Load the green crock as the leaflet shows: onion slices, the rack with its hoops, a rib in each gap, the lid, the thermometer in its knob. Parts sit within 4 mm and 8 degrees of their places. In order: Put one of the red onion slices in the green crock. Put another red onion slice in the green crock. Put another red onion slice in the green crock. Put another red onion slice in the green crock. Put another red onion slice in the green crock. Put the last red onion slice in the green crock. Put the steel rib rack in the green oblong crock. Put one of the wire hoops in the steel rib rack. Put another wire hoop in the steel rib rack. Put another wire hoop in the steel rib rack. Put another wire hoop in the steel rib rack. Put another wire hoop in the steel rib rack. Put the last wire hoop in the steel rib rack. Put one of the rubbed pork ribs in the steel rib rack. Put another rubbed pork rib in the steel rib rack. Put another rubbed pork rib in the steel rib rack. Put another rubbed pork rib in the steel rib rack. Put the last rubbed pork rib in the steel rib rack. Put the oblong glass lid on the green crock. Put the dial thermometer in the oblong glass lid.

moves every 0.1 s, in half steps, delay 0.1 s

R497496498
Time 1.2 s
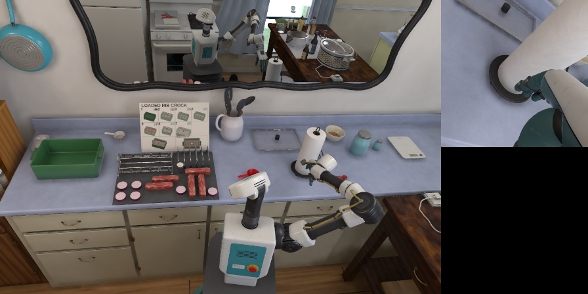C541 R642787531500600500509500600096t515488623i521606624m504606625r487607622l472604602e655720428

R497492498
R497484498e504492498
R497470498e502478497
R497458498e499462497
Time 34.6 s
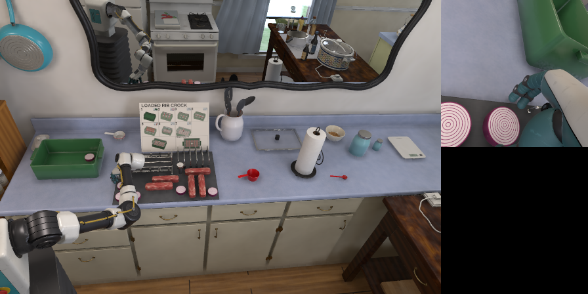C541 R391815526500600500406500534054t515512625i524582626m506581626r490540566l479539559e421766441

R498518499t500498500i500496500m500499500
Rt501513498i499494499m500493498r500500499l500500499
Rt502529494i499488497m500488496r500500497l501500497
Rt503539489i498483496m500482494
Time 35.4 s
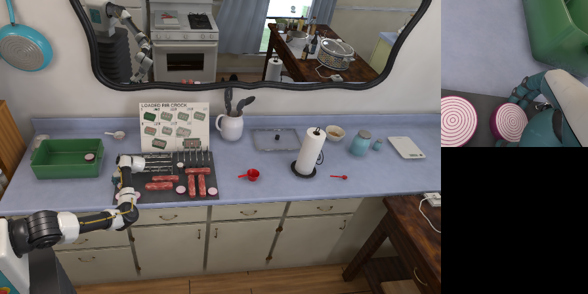C541 R391819526500600500406500534045t515516624i524576625m506577625r490540562l479540555e419768441

R499478497t501521496i499489498m500489497l500500498
R499456497t501517497i499492499m500491498r500501497l500500498
R498424499t501514498i499494499m500493498r500501497l500501498
R497402498t500512499m500494499
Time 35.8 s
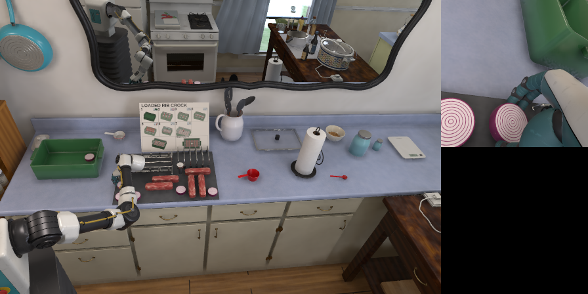C541 R391816526500600500406500534047t515515624i524576625m506576625r490540559l479540553e421766441

R497386501500504500500t501515498i499493499m500493498r500501498l500501499
R499388502498510499500t501520497i499491499m500491498l500501499
R500404510498520499500t501523496i499490499m500490498r500502499
R502430518500530500500t501524495m500489497
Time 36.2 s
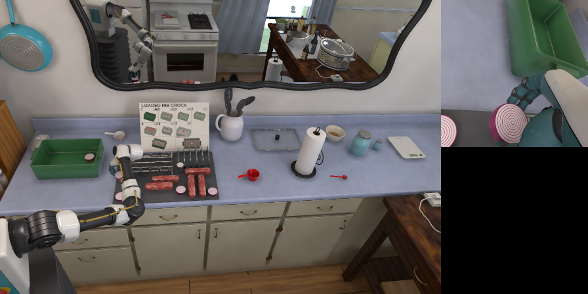C541 R391796526500600500407500537047t515514624i524576625m506576625r490542556l478541551e427758442

R500462524500538500500i499489498
R502484526500540500500t501521496
R500496524500540500500t501520496i499490498m500489497
R503498524502540501500t501519497m500490498
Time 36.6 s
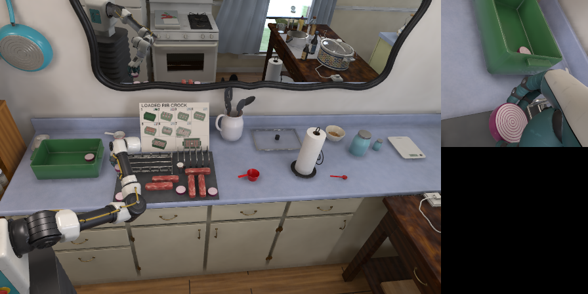C541 R392787531500600499418501557047t515515624i524576625m506577625r490543556l478542551e428755443

R501498523502540501500t501518497i499491499
R501496523501540498500m500491498
R500494524501540498500
R500496524501538498500
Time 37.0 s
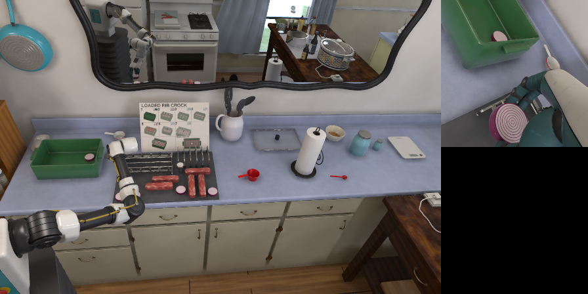C541 R393787536500600500437500578047t515514624i524576626m506577626r490543556l478542551e425758443

R501496523500538500500i498492499
R501496523500538500500t502517498
R502496518501532498500
R499496512501524498500
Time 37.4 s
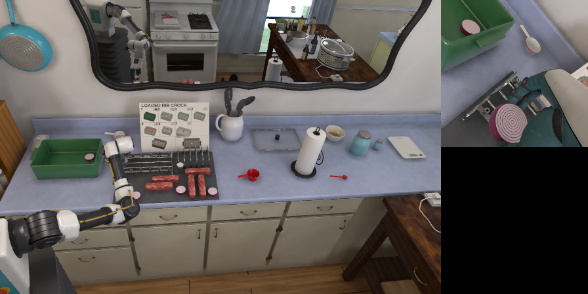C541 R393787541500600500460500591047t515514624i524577626m506577626r490543556l478542551e419763445

R499496504t501519497
hold
R499496497500500500500
hold
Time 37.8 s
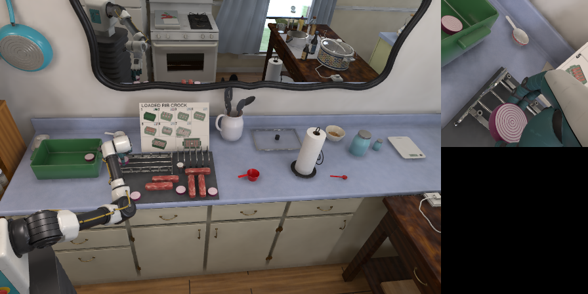C541 R393787543500600500470500595047t516514624i524577626m506577626r490543556l478542551e415765446

hold
B502502500
B507506500
B515512500
B523519499
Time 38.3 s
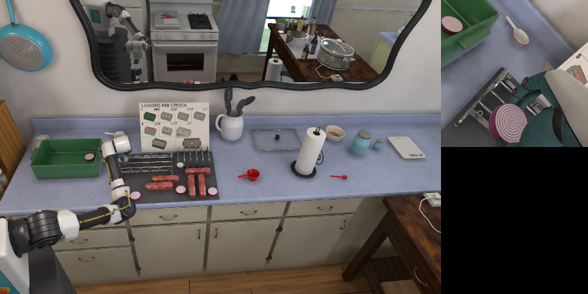C541 R393787543500600500470500595047t516514624i524577626m506577626r490543556l478542551e414765447

B531525499
B537531500
B541535500
R497498501t500519497i499491499 B545537499
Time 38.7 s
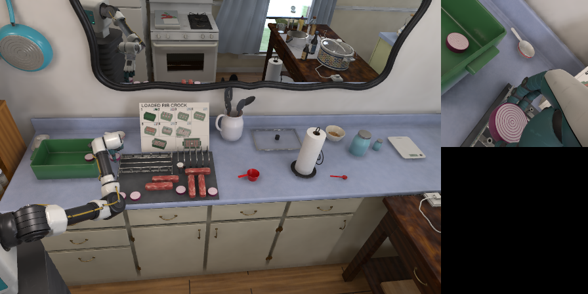C541 R378786550500600500470500595047t516514624i524577626m506577626r490543556l478542551e399765453

B548539499
B547539499
B546538499
B543535499
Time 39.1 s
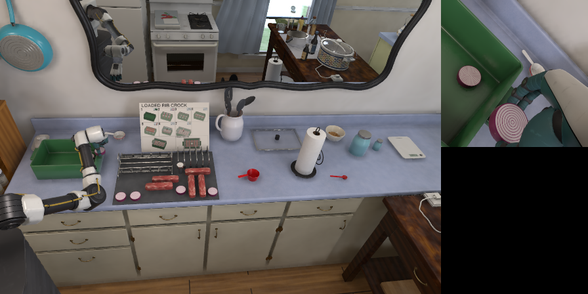C541 R352787561500600500470500595047t515514624i524576626m506577626r490543556l478542551e371765465

B540533500
Rt500518497 B535529500
B528523499
B520516499
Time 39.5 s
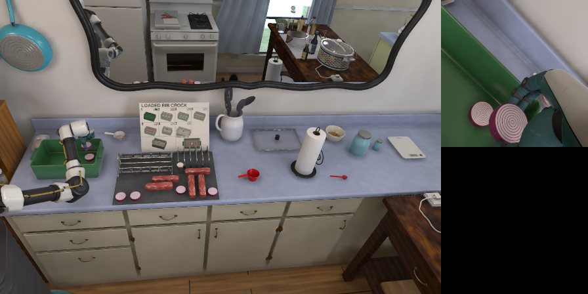C541 R333787570500600500470500595047t515514624i524576626m506577626r490543556l478542551e354765473

B512510500
hold
hold
hold
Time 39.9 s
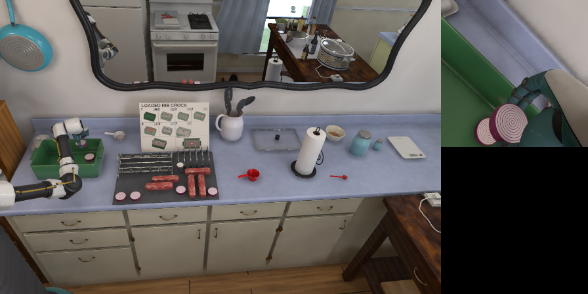C541 R328787572500600500470501595047t515514624i524576626m506577626r490543556l478542551e351765474

Rt502517498
hold
hold
hold
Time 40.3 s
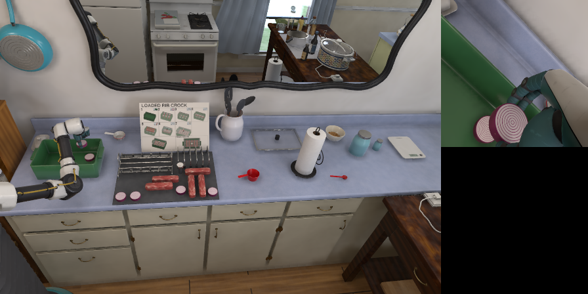C541 R329787572500600500470500595047t515514625i524576626m506577626r490543556l478542551e350765475

hold
hold
R487496498500508500500
R470496498500518500500
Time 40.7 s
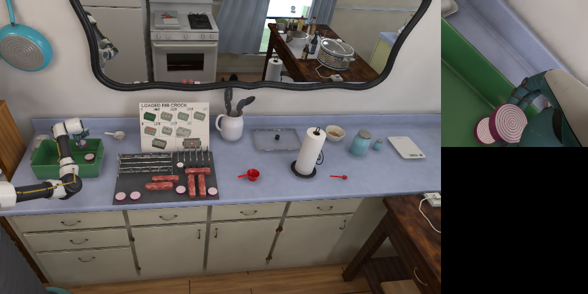C541 R328787572500600500470500595047t515514625i524576626m506576626r490543556l478542551e350765475

R451496498500528500500
R442496499501534498500
R440496500501536498500
R437496500500536500500
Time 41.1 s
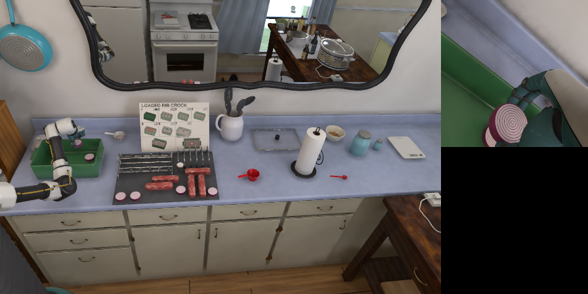C541 R321787572500600500487500599047t515514625i524576626m506576626r490543556l478542551e340771476

R440496500500538500500
R438496498500538500500t501518497
R438496498501538498500
R438496498501538498500
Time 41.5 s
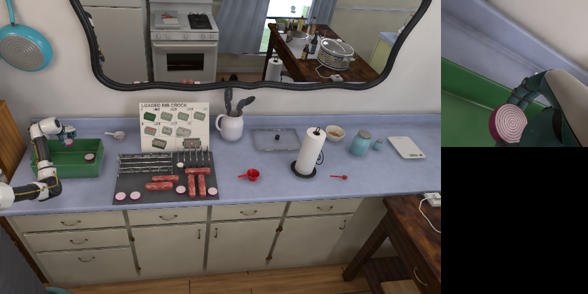C541 R307787572499600500515500599047t515514625i524576626m506576626r490543556l478542551e316776479

R438496498500538500500
R440496500500538500500
R440496500500538500500
R441496498498536499500
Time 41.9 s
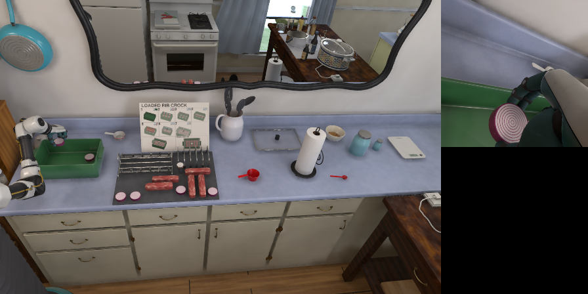C541 R297787573499600500538500593047t515514625i524576626m506577626r490543556l478542551e302776480

R451496498501530498500
R462496498501522498500
hold
R494494498
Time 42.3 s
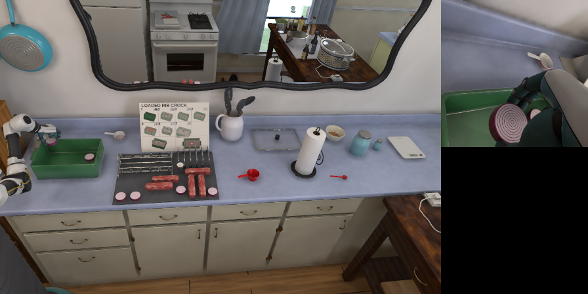C541 R287787573500600500556500583047t515514624i524576626m506577626r490543556l478542551e290772481

hold
hold
hold
hold
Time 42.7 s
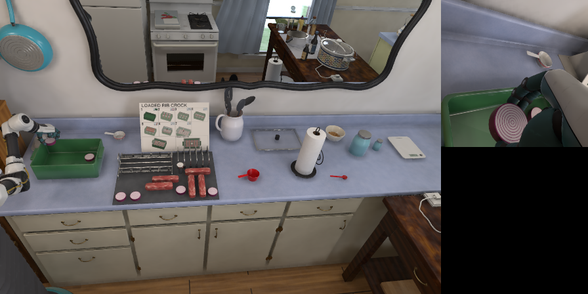C541 R286787573500600500557500582047t515514624i524576626m506577626r490543556l478542551e289771481

R498520496
R501546496
R502578494
R502590497
R502600497
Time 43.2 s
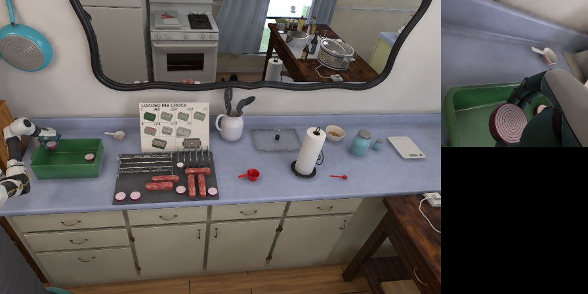C541 R286795573500600500557500582047t515514624i524576626m506577626r490543556l478542551e290774479

R502598497
R502580497
R501558496
R499530497
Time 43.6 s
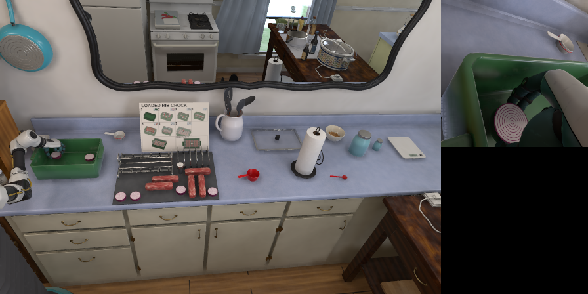C541 R287816573500600500557500582047t515514624i524576626m506577626r490543556l478542551e292779474

R499510497500502500500t500517498
hold
hold
Rt500514498i500494499m500494498
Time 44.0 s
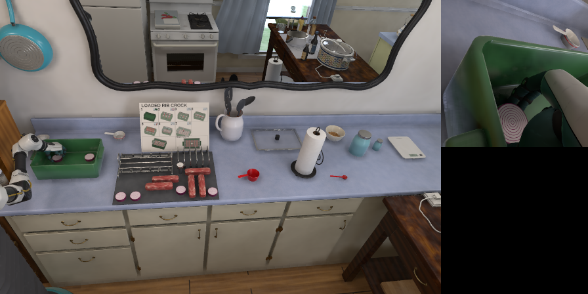C541 R287819573500600500558500582047t515514625i524576626m506576626r490543556l478542551e291779474

Rt500505500i500498500m500498500
Rt500499500i500501500m500501500
Rt500497500i499503500m500503500
Rt501495500i499505500m500505500
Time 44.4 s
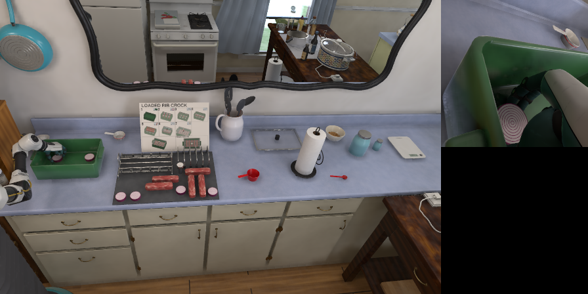C541 R287819573500600500558500582051t515512625i524578626m506578626r490543556l478542551e291779474

Rt501493500i500510500m500509500r500498504l500499504
Rt500496500i500507500m500506500l500499503
Rt500499500r500498506l501498505
Rt500501500l500500503
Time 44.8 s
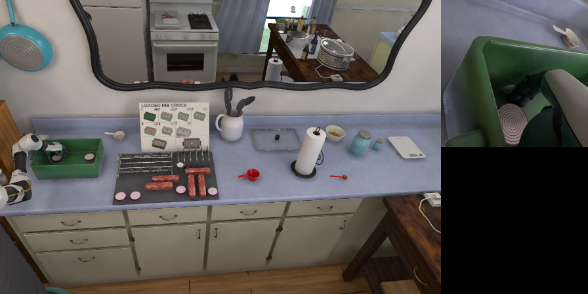C541 R287819573500600500558500582065t515506625i524586626m506586626r490541560l478541554e291779474

Ri500499500r500500504l500500503
R499492497t500501500r500500502l500500502
R499478497r500500502
R498456496r500500502l500500501
